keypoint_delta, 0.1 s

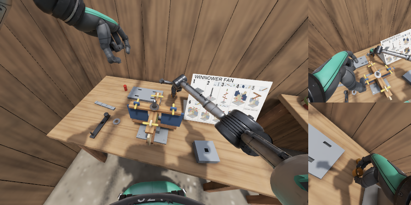R 148 523 575, 1 100 0, 20 0 98, 24, tips 14 28 124, 24 68 125, 6 67 125, -10 41 57, -22 41 52. L -93 140 327, 38 92 -8, -22 1 -98, 35, tips 15 -13 111, 15 -81 112, 6 -44 74, -10 -40 66, -21 -39 59. Base. Head -3 41. Camera 590, 0 73 69, 100 -1 0

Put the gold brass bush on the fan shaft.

R480454483507501515495501487t502518494i499489498m500491497r500501499l500501499 L500500500501499504499499495t500500500i500500499m500500500r500499499l500500500 B500500500
